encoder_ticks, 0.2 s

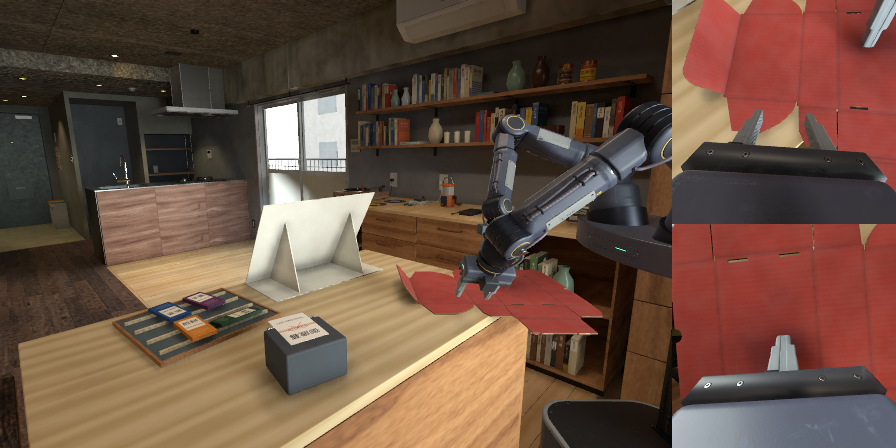R joints 2 66 17 96 -31 22 -55, 465 16 818, 0 42 -91, 100 -1 0, 0. L joints 20 66 9 64 13 52 -117, 612 187 851, 9 -61 -79, -99 -1 -11, 60. Torso joints 579. Base. Camera 905 1087 1206, 5 -98 -19, -100 -4 -2
2073,2796,2247,3140,1695,2293,1422,0,2279,2794,2152,2772,2194,2634,711,60,579,0,0,2048

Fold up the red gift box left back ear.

2071,2804,2242,3136,1693,2288,1422,0,2379,2815,2182,2774,2209,2711,637,20,578,0,0,2048
